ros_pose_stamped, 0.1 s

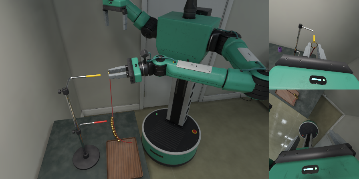R 439 -244 565, 0 0 -100, 0 -100 0, 110. L 667 -82 444, 66 -74 -12, -72 -67 20, 23. Camera 1103 350 815, -65 -47 -60, -58 81 0
right_pose: {position: {x: 0.4389, y: -0.2435, z: 0.5645}, orientation: {x: -1.000, y: 0.001, z: 0.002, w: 0.001}}
right_gripper: {position: 0.1100}
left_pose: {position: {x: 0.6666, y: -0.0825, z: 0.4442}, orientation: {x: 0.710, y: -0.238, z: 0.574, w: 0.331}}
left_gripper: {position: 0.0235}

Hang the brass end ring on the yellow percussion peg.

right_pose: {position: {x: 0.4388, y: -0.2436, z: 0.5646}, orientation: {x: -1.000, y: 0.001, z: 0.001, w: 0.001}}
left_pose: {position: {x: 0.6734, y: -0.0926, z: 0.4412}, orientation: {x: 0.710, y: -0.238, z: 0.574, w: 0.331}}
left_gripper: {position: 0.0193}
